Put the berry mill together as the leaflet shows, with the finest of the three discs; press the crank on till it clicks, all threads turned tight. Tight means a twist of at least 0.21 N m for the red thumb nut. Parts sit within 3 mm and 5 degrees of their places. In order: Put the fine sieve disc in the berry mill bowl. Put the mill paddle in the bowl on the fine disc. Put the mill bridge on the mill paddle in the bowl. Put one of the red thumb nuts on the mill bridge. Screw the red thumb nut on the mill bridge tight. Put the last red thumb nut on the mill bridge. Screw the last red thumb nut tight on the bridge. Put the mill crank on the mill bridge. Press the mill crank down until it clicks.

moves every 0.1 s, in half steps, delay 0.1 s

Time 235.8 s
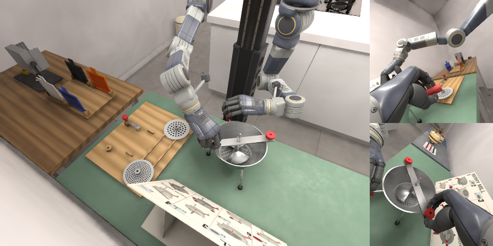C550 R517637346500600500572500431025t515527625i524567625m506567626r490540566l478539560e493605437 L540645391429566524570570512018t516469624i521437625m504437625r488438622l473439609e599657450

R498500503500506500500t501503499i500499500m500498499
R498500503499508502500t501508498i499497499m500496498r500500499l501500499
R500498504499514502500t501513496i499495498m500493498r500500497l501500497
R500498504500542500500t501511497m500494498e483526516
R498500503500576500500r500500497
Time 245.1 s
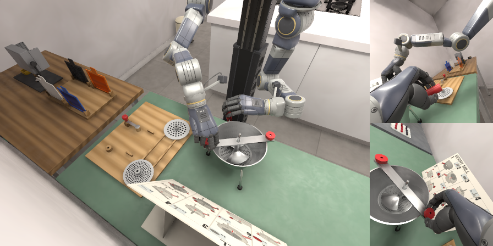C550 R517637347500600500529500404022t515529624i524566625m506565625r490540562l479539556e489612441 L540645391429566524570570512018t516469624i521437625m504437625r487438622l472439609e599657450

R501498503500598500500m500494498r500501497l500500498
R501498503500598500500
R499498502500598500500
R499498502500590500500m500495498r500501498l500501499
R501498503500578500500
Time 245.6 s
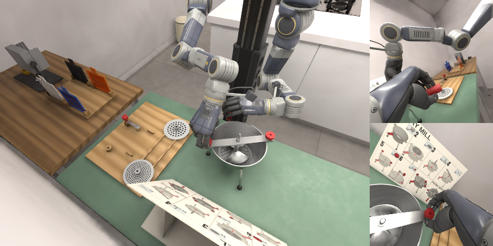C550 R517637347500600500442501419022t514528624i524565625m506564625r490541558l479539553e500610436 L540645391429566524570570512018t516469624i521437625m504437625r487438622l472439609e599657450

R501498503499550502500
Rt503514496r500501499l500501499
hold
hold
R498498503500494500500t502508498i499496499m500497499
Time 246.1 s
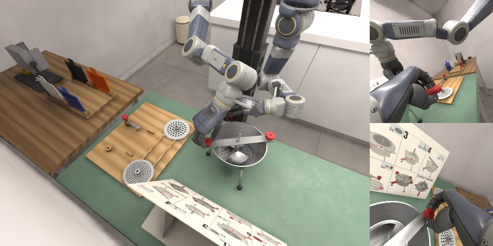C550 R517637346500600500415500447022t514528624i524565625m506565625r490542557l478541551e510603433 L540645391429566524570570512018t516469624i521437625m504437625r487438622l472439609e599657450

R500498504500484500500t500501500i500499500m500499500
R501498503501452498500t499499500i500501500m500501500
R499500502501418498500t499497500i500502500m500503500e426540529
R500500504498404499500t499497500i500503500m500504500
R500500504498402499500t500497500i500504500m500504500
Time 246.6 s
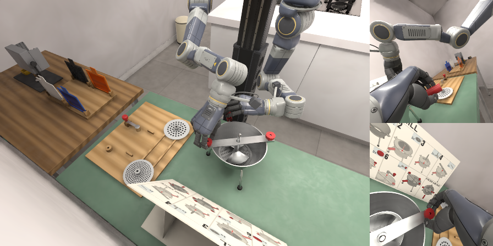C550 R517637346500600501439501421025t515526625i524567626m506566625r490542557l478541551e501609436 L540645391429566524570570512018t515469624i521437625m504437625r487438622l472439609e599657449

R501498503500400500500i500502500r500499501l500499501
R501498503500400500500r500500503
R498498503498404499500r500499504l501499505
R498498503499408497500
R499498502501414498500r500497504
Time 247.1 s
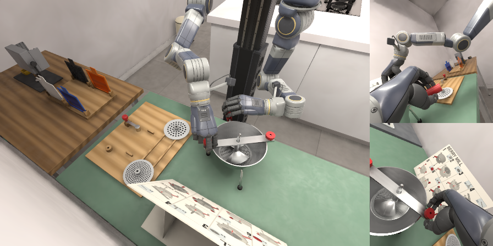C550 R517638347499600500527501404032t514523625i524570626m506570625r490542559l478540553e489613441 L540645391429566524570570512018t516469624i521437625m504437625r487438622l472439609e599657450

R502498501500424500500i499500500r500498504l500500502
R502498504498452499500l500500502
R502498504498482499500
R500498504r500500502l500500502
Rr500501501
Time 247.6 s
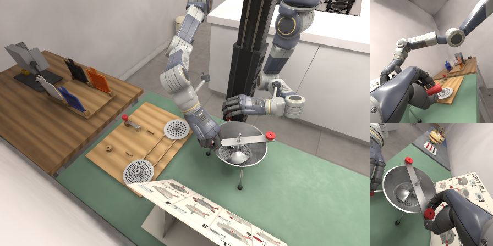C550 R517638346500600501573500432032t514523625i523570626m506570625r490539564l479540558e492604437 L540645391429566524570570512018t516469624i521437625m504437625r487438622l472439609e599657450

Rt501504500i500496500m500497500r500501502l500499502
R498500503499502502500t501506500i500494500m500495500
R499500502499506502500i500494500
R500498504500508500500t500505500i500499500m500495500
R500498504500506500500t500500499m500495500
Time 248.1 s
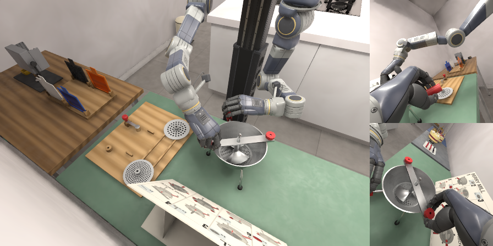C550 R517637346500600500572500430024t515527625i524566626m506566626r490540566l478539560e492604437 L540645391429566524570570512018t516469624i521437625m504437625r487438622l472439609e599657450

R498500503500506500500t500504499i500496499m500498499
R500500504500512500500t501508498i499493498m500497498r500500498l500501498
R500500504500540500500t501511497m500496497r500500497l501500497
R498498503500572500500l501501497e481538523
R500498504500590500500t503511498r500500497l501501497
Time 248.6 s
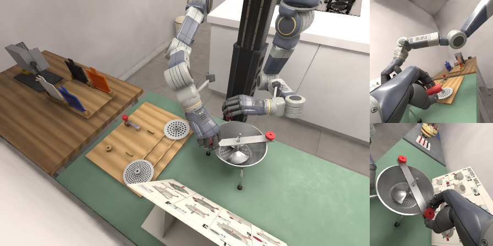C550 R517638346500600500559500419022t514528624i524565625m506565625r490540565l478539558e490608439 L540645391429566524570570512018t516469624i521437625m504437625r487438622l472439609e599657450

R501498503500596500500i499493498m500495498r500500497
R501498503500598500500t503512497i499492498m500494498l500500498
R502498501500598500500t503513496r499500497l500500498
R502498501498598499500l500500498
R501498503498598499500r500500497l500501498e558464468
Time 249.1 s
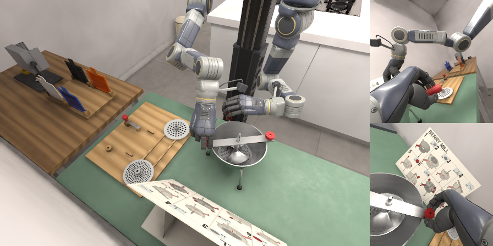C550 R517638347500600501475501403022t515528624i524565625m506565625r490540561l479540555e493613440 L540645391429566524570570512018t516469624i521437625m504437625r487438622l472439609e599657450

R501498503500590500500r500501497l500501498
R501498503500578500500
R501496503500550500500
Rr500501499l500501499
R498498503500504500500
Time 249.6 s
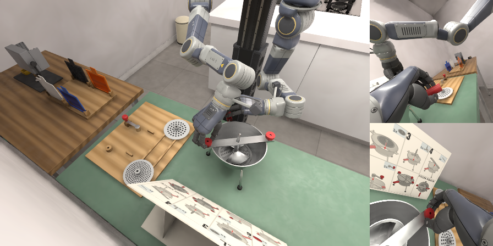C550 R517638346500600500416500446022t515528624i524565625m506565625r490541557l478541552e509603433 L540645391429566524570570512017t516469624i521437625m504437625r487438622l472439609e599657450

hold
Rt502512497i499493498r500501499
R500498504500494500500t501505499i500497499m500498499
R501498503500486500500t500499500i500501500m500501500r500499500
R499498502500458500500t500498500i500502500m500502500r500499501
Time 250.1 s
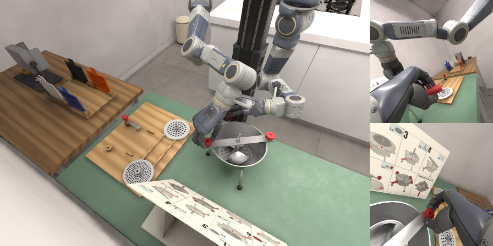C550 R517638347500600500416500446022t515528624i524565625m506565625r490542556l478542551e509603433 L540645391429566524570570512018t515469624i521437625m504437625r487438622l472439609e599657450

R501498503500424500500t499497500i500503500m500503500
R500498504500406500500t500497500i500503500m500504500
R500498504500402500500e433530532
R500500504500402500500t500499500i500502500r500500502l500499501
R498500503500402500500r500498503l501497503
